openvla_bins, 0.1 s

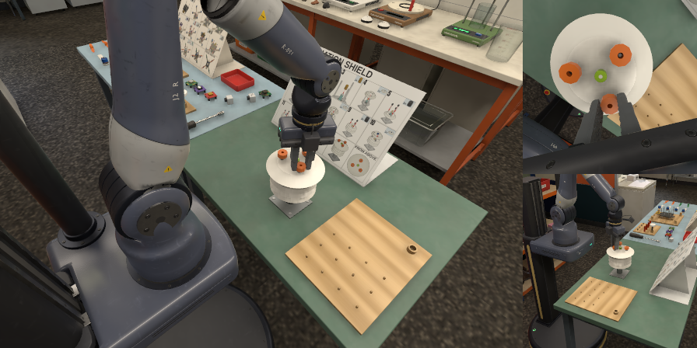R 92 -23 663, -1 69 72, 99 -8 10, 22. Base. Camera 644, 2 -69 -72

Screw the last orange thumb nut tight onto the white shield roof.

128 128 128 127 156 158 0 128 128 128
